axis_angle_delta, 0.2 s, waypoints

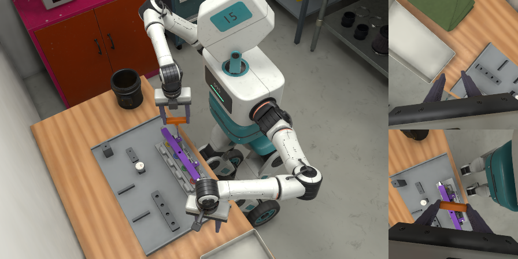R 333 1 244, 0 0 -100, -90 45 0, 79. L 427 426 208, 0 0 -100, 74 -67 0, 50. Base. Camera 652 873 1464, -24 -53 -81, -88 47 -5

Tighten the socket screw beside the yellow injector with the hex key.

right position: -0.1 0.0 -0.1; rotation: 0.00 0.00 -1.00 49.8; gripper: 6.9
left position: 0.0 -0.1 0.0; rotation: 0.78 -0.45 0.43 0.2
